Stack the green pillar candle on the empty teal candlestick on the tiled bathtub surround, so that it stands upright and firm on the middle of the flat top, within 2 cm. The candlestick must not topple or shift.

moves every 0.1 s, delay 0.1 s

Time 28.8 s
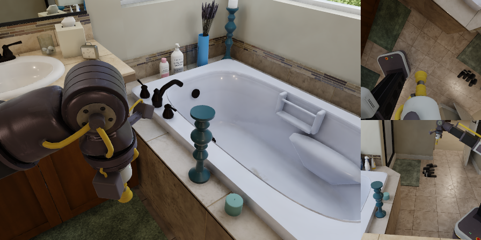C536 R476590317503599510599499484040e452551307

hold
R502504504
R506511510500499500500
R512520518502497499500
R516529524504496498500
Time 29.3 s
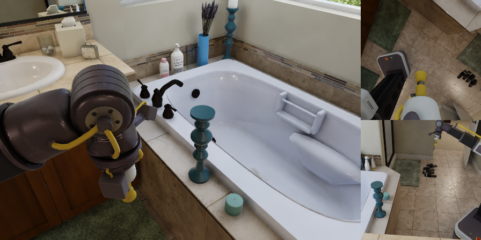C536 R478594319503599511599499485040e453553308

R517535528506496497500
R518540531508496496500
R518542531509496493500
R518543531511497491500
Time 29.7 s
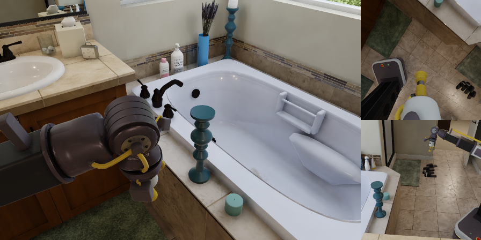C536 R485609332507598520599495491040e458565315

R517543529512497488500
R516543528511498486500
R515541527509498484500
R514540526508499483500
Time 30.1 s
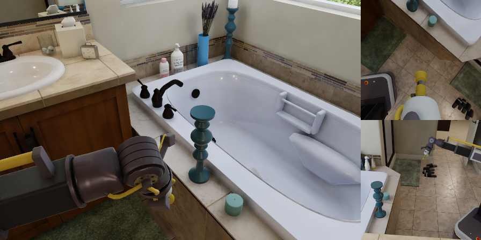C536 R493629345525590537597475493040e457588320

R514539524507500482500
R513539524505501481500
R513539524502501481500
R513539524501502481500
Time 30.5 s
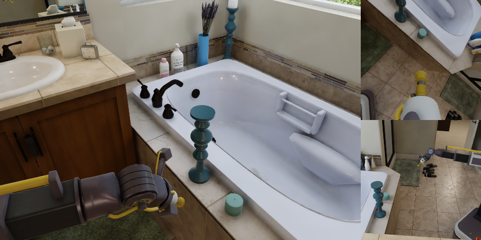C536 R499644354545579542589455490040e454603325

R514541525499502481500
R515543526498502482500
R516544527498502484500
R517545527498502487500
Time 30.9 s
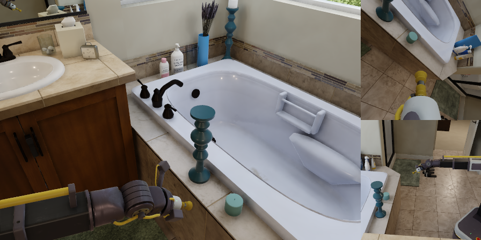C536 R505662365565565540573433489040e451624334

R517545527498501490500
R517545527498499494500
R518545527500498495500
R518544527502498494500
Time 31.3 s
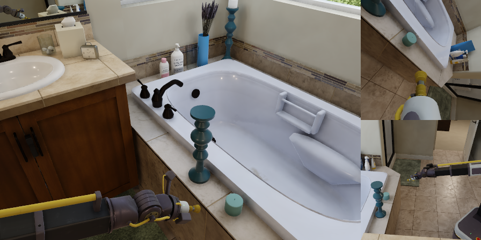C536 R513683378574556538563423491040e456649348

R519544528505498491500
R520543527507498487500
R521542527508498485500
R522542528509498484500
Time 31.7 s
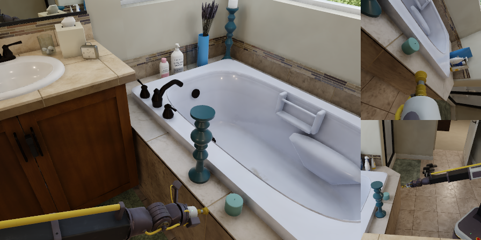C536 R520699388580542544552416487040e461666355

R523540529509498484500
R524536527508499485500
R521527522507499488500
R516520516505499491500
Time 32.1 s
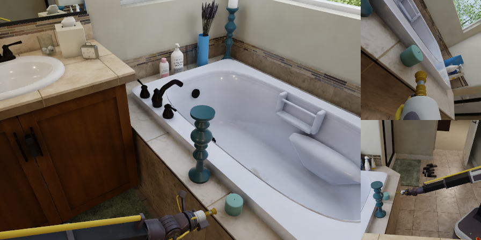C536 R531717400585516549531408476040e471697365

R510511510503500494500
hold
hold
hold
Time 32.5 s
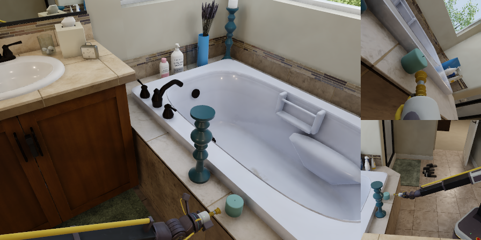C536 R534719403586510550526407473040e473702368

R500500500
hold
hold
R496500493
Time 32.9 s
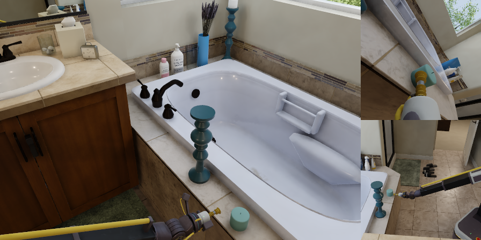C536 R534719403586510550526407474040e473702368

R492499487
R494499489
hold
hold
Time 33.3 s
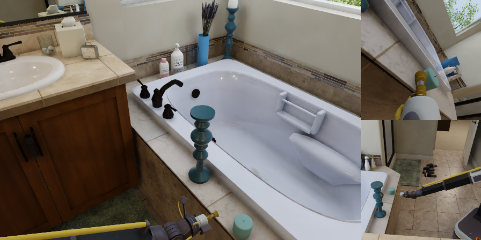C536 R532719399586510550526407474040e471702364

R500500500
hold
R500499500
Re500500500
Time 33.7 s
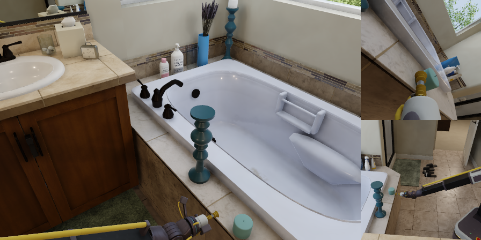C536 R532719399586510550526407474040e471702364

hold
Re499501501
Re499500501
Re499502500
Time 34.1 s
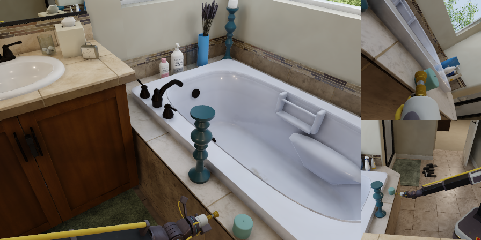C536 R532719399586510550526407474040e471702364

Re499501500
Re499502500
Re499502500
R500501500e499503500
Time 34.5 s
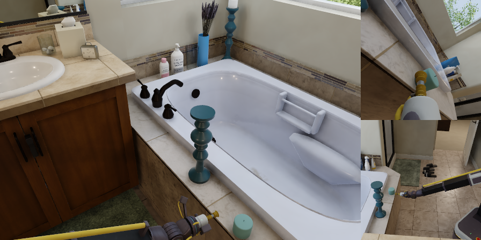C536 R532719399586510550526407474040e471702364

Re499501501
Re499501501
hold
hold
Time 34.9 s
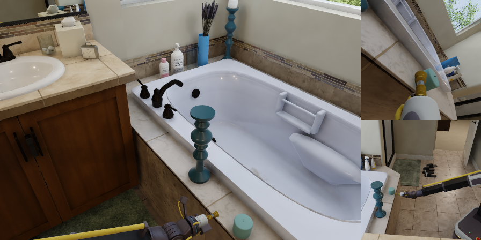C536 R532719399586510550526407474040e471703364

hold
hold
R502501486500502500500
R505501474500503500500
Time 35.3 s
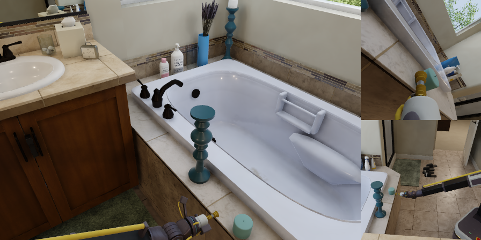C536 R532719399586510550526407474040e471703364

R507501473500503500500
R507502482500502500500
R505501490
R502500497500501500500
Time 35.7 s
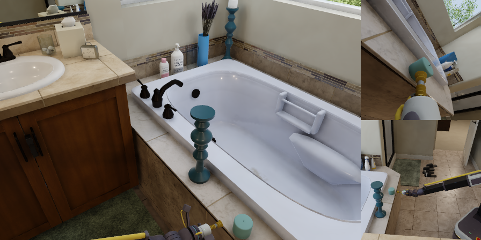C536 R534720389588510546525407473040e472703357

hold
R500500500
R502501499
R508504497
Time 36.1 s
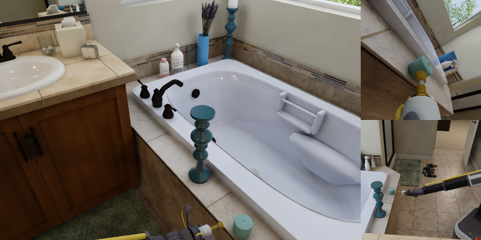C536 R535720389588510546525407472040e472704357

R515507494500501500460
R521509495500502500500
R522508497500502500500
R520506500
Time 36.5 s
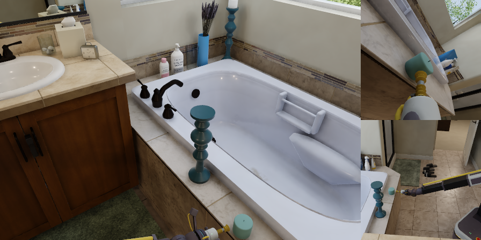C536 R541723387589510544525407472000e477706356

R515503501
R510502503
R507501503
hold
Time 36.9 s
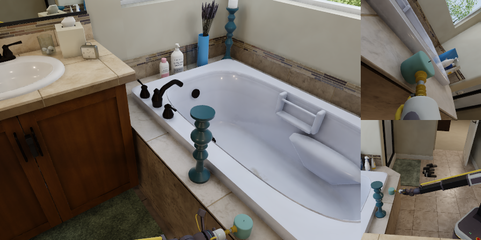C536 R547724387589510544524407472000e484708357

hold
hold
R500493500
R500484500
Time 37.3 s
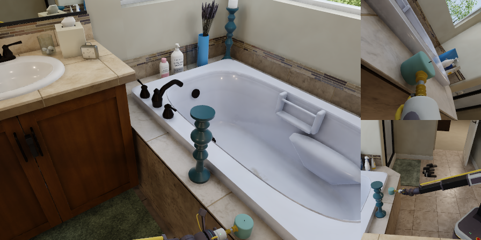C536 R548724388589510544524407472000e485708357

R500473500
R500465500
R500459500
R500460500
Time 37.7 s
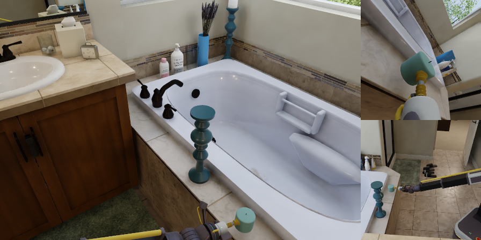C536 R548713388589510544525407472000e484699357

R500466500
R500476500
R500486500
hold
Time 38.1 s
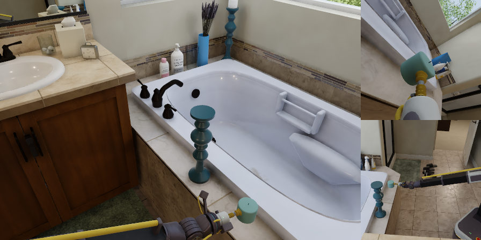C536 R548700388589510544525407472000e484686357

hold
hold
R498490503
R496478507
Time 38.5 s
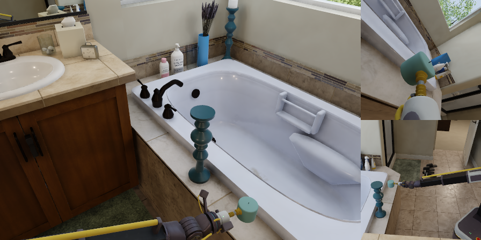C536 R548699388589510544525407472000e484685357

R493465512500499500500
R492459516500498500500
R490455519501497500500
R489452522501497499500
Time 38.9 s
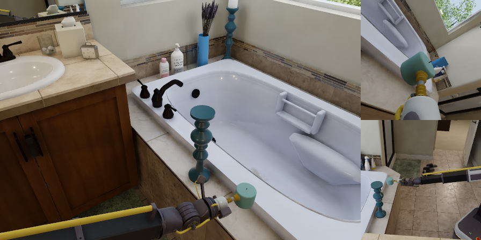C536 R545685393589511545525407472000e482674360

R488452524501497499500
R487453525500497499500
R486454526500496499500
R485455528501496499500
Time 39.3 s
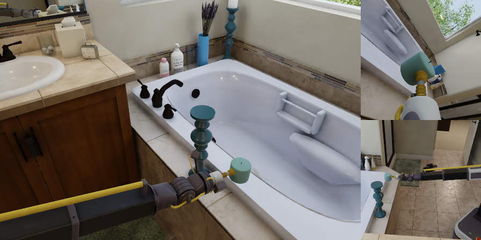C536 R540665404586510549526407473000e478657367

R485457529501496499500
R484458530501496500500
R484458532501496499500
R483460534501496499500
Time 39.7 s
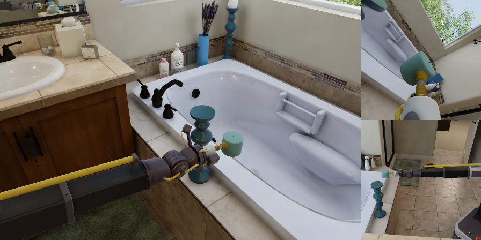C536 R534647416584509554527407473000e473641375

R481463537500496499500
R480467538500495500500
R478472541501495500500
R477476544501495499500
